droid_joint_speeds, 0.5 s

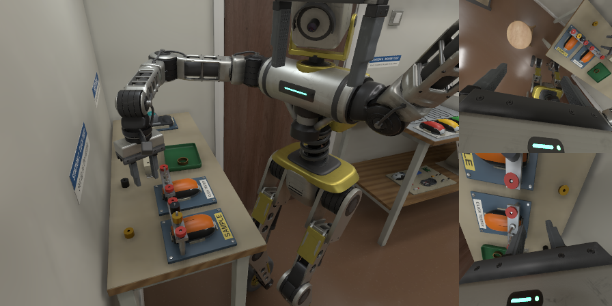R joints 95 36 -97 88 -86 87 139, 491 -164 126, -1 0 -100, 100 6 -1, 41. L joints -24 147 57 78 139 -111 37, 381 223 475, 0 0 -100, 0 -100 0, 110. Torso joints 431. Base. Camera 698 435 555, -55 -66 -51, -78 63 1

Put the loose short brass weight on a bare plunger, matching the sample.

[-0.26, -0.57, -0.03, -0.97, -0.07, -0.19, -0.17, 0.63, 0.00, 0.00, 0.00, 0.00, 0.00, 0.00, 0.00, 0.00, 0.000, 0.000, 0.000, 0.000]
